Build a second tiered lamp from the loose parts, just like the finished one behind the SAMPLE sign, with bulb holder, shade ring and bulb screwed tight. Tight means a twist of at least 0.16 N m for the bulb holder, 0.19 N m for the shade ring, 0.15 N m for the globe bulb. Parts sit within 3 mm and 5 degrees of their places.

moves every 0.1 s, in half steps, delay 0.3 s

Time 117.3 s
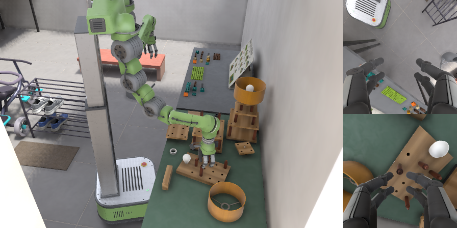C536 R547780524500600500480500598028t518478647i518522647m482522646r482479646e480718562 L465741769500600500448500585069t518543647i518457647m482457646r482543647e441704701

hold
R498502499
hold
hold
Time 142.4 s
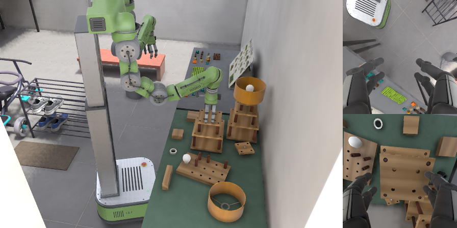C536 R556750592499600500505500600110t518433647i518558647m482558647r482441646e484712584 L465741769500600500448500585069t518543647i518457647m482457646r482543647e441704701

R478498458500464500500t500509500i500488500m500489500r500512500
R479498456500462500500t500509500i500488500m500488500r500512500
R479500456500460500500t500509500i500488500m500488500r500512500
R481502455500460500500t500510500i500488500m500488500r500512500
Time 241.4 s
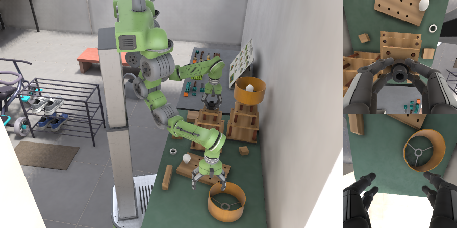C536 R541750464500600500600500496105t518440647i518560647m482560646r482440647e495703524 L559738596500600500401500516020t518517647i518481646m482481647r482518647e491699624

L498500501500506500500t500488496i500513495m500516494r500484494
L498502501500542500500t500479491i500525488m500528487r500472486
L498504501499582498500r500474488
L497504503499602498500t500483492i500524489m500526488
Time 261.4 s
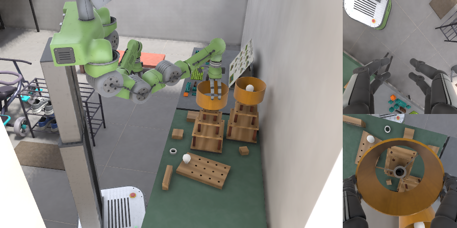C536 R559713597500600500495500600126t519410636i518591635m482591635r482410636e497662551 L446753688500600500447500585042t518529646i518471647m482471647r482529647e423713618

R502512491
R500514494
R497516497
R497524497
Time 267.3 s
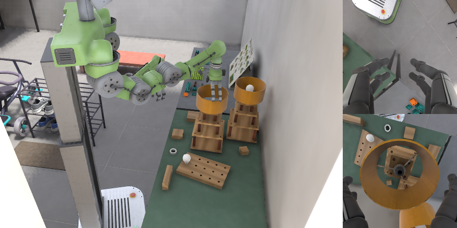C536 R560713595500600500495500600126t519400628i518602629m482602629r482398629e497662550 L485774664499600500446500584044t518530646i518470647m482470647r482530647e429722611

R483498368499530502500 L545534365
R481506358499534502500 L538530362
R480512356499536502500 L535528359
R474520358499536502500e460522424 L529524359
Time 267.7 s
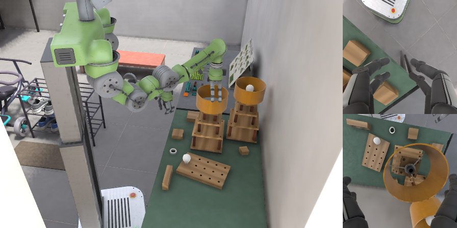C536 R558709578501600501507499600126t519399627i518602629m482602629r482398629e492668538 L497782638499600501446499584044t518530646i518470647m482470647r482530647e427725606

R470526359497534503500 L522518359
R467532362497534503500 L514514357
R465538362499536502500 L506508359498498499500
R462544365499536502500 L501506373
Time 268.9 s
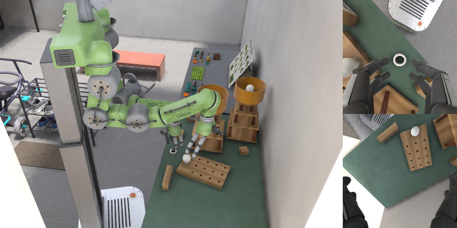C536 R537731496501600501573499569126t519399627i518602629m482602629r482398629e462694502 L506791574499600501445499583044t518530646i518470647m482470647r482530647e433726598

R422542385496536501500e458526485 Le502494499
R415538389496536501500e462522490 L498500501
R409534393499534502500e464518491 Le502498499
R406530396499534502500
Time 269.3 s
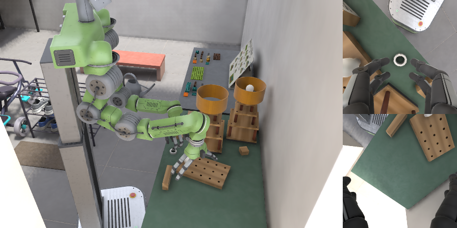C536 R523741471501600501588499548126t519399627i518602629m482602629r482398629e453700498 L506790574500600500445500583044t518530646i518470647m482470647r482530647e433725598

R405528398498534501500
R415526412498530501500
R427522427499526502500
R448514450497518503500
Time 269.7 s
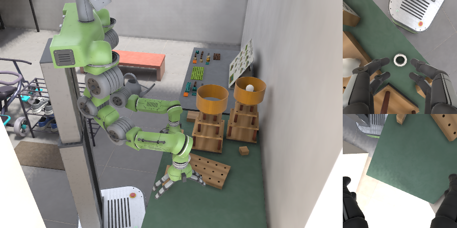C536 R503748447501600501597499523126t519399627i518602629m482602629r482398629e446703496 L506790574500600500445500583044t518530646i518470647m482470647r482530647e433725598

R468510469496512501500
R484504486
hold
hold
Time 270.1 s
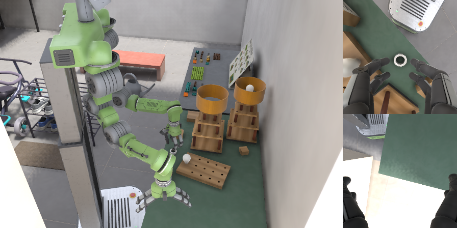C536 R492752436500600501600500510126t519399627i518602629m482602629r482398629e445705494 L506790573500600500445500583044t518530646i518470647m482470647r482530647e433725598

hold
hold
R499500502
R499500504
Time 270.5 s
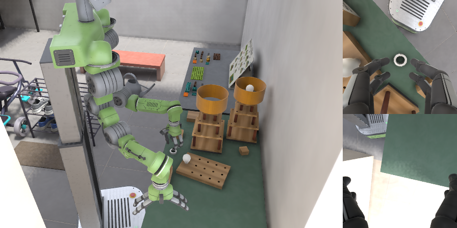C536 R491752434500600500600500508126t519399627i518602629m482602629r482398629e445705494 L506791574500600500445500583044t518530646i518470647m482470647r482530647e433725598

R497498505
R497498505
hold
hold
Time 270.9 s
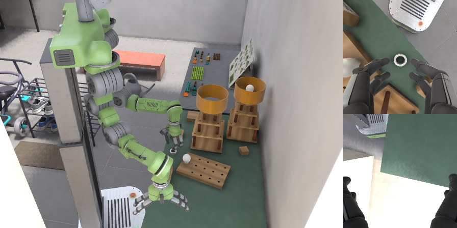C536 R491752435500600500600500508126t519399627i518602629m482602629r482398629e444706494 L506791574500600500445500583044t518530646i518470647m482470647r482530647e433725598

L498508501
L497518503
L497530503
L497540503
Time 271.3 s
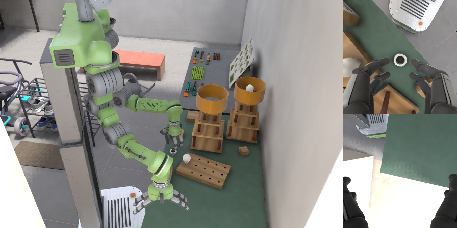C536 R491752435500600500600500508126t519399627i518602629m482602629r482398629e444706494 L506791573500600500445500583044t518530646i518470647m482470647r482530647e433725598

L496540501
L496536501
L498526501
L497520503
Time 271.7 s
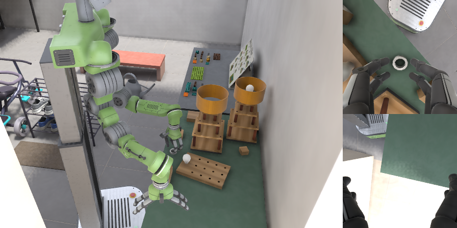C536 R491752435500600500600500508126t519399627i518602629m482602629r482398629e444706494 L506799574499600500445500583044t518530646i518470647m482470647r482530647e433726598

hold
hold
L500498500
hold
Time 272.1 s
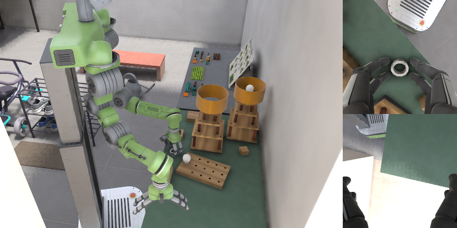C536 R491752435500600500600500508126t519399627i518602629m482602629r482398629e444706494 L506803574500600500445500583044t518530646i518470647m482470647r482530647e434726598

Lt500498500i500503500m500503500r500497500
Lt500495500i500505500m500505500r500495500
Li500505500m500505500r500495500
Lt500495500i500505500m500505500r500495500
Lt500495500i500505500m500505500r500495500
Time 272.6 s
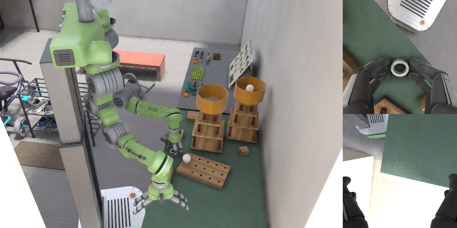C536 R491752435500600500600500508126t519399627i518602629m482602629r482398629e444706494 L506803574500600500445500583041t518529646i518471647m482471647r482529647e434726598

Li500505500m500505500r500495500
Lt500496500i500505500m500505500r500495500
Lt500496500i500505500m500502500r500495500
Lt500501500i500502500m500500499r500499500
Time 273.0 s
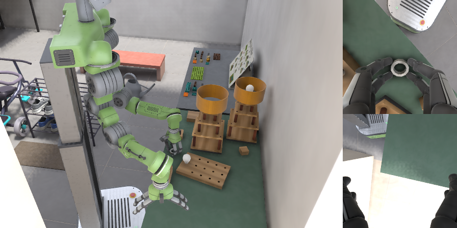C536 R491752435500600500600500508126t519399627i518602629m482602629r482398629e444706494 L506803574500600500445500583027t518521646i518478647m482478647r482522647e434726598

Lt500491497i500514495m500515495r500486495
Lt500481492i500527487m500529487r500472487
Lt500474488i500535481m500537481r500463480
Lt500477489m500533483r500464480
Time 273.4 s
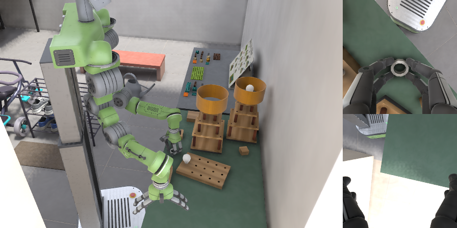C536 R491752435500600500600500508126t519399627i518602629m482602629r482398629e444706494 L506803574500600500445500583025t518521647i518480647m482478647r482520647e434726598

L498488501
L496478501t498480490r500465481
L498470501
L496466501
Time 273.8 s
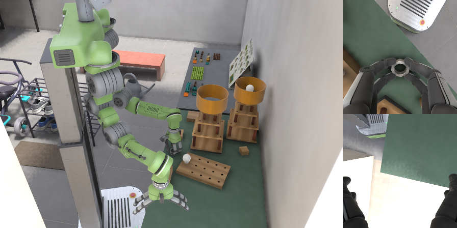C536 R491752435500600500600500508126t519399627i518602629m482602629r482398629e444706494 L506803574500600500445500583015t520515645i518484645m482484645r482518646e434726598

L501462502500496500500
L499464502500492500500
L498464501500490500500
L498466501500488500500
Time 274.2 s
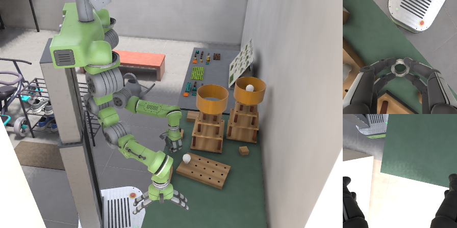C536 R491752435500600500600500508126t519399627i518602629m482602629r482398629e444706494 L506796574500600500445500583015t520515645i518484645m482484645r482518646e433726598

L500464500500488500500
L499464502501488502500
L501464502501488502500
L500462500500488500500
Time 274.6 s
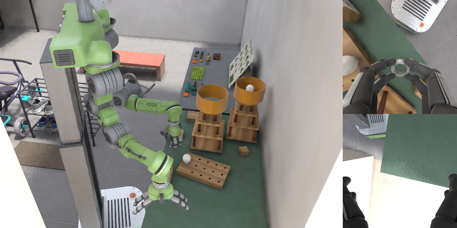C536 R491752435500600500600500508126t519399627i518602629m482602629r482398629e444706494 L506789574501600500438501579015t520515645i518484645m482484645r482518646e432725598

L500452500500484500500i501532483m501532483r501465481
L500436500500478500500i501532483m501532483r501465481
L504412501500470500500i501532483m501532483r501465481e519490495
L508392500501464502500t497481490i502532483m502532483r502465481e528480490
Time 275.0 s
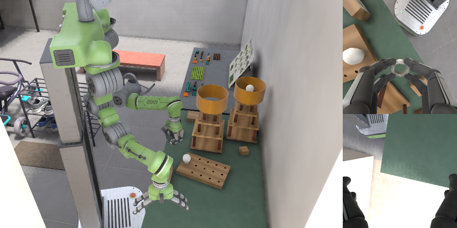C536 R491752435500600500600500508126t519399627i518602629m482602629r482398629e444706494 L506782574500600500432500573015t520515645i518484645m482484645r482518646e433724598

L514378498501460502500i502532483m502532483r502465481
L520374496500458500500i502532483m502532483r502465481
L530378496500456500500i502532483m502532483r502465481
L540382495501458502500i502532483m502532483r502465481
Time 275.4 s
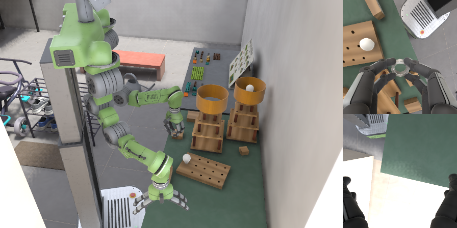C536 R491752435500600500600500508126t519399627i518602629m482602629r482398629e444705494 L508762574500600500417500556015t520515645i518484645m482483645r482518646e438719596

L556394492501460502500i502532483m502532483r502465481
L573408488500460500500i502532483m502532483r502465481
L587414484500458500500i502532483m502532483r502465481
L586414482500458500500i502532483m502532483r502465481
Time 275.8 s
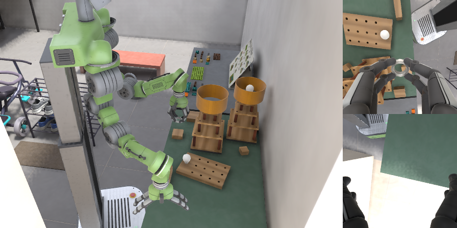C536 R491752435500600500600500508126t519399627i518602629m482602629r482398629e444705494 L515738572500600500404500528015t520515645i518484645m482483645r482518646e448701593

L575414485499462498500i502532483m502532483r502465481
L560418493499466496500i502532483m502532483r502465481
L558434523499466496500i503532483m503532483r502465481
L564452557499464498500i503532483m503532483r503465481
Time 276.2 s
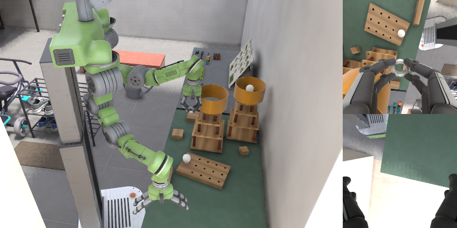C536 R491752435500600500600500508126t519399627i518602629m482602629r482398629e444705494 L533720569499600500400499499015t520515645i518484645m482483645r482518646e466682589

L570474586499460498500i503532483m503532483r503465481
L570496601499458498500i503532483m503532483r503465481
L561526597499460498500i503532483m503532483r503465481
L548550582499464498500i503532483m503532483r503465481
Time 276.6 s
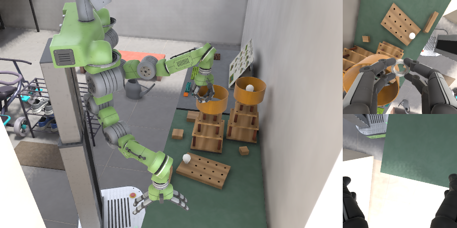C536 R491752435500600500600500508126t519399627i518602629m482602629r482398629e444705495 L546708575499600500404499474015t520515645i518484645m482483645r482517646e478672591

L530568554501470498500i503532483m503532483r503465481
L515576531501478496500i503532483m503532483r503465481
L504564513501488496500i503532483m503532483r503465481
L497542505i503532483m503532483r503465481
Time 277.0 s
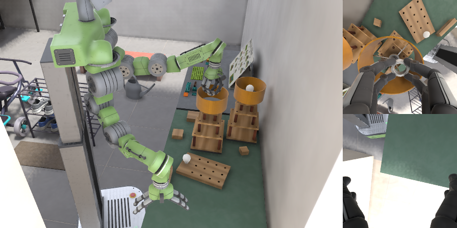C536 R491752435500600500600500508126t519399627i518602629m482602629r482398629e444705494 L558714593498600500415498448015t520515645i518484645m482483645r482517646e487679599

L496520501i503532483m503532483r503465481
Li503532483m503532483r503465481
Lt497481491i504532483m504532483r503465481e492458500
L497500503i504532483m504532483r504465481
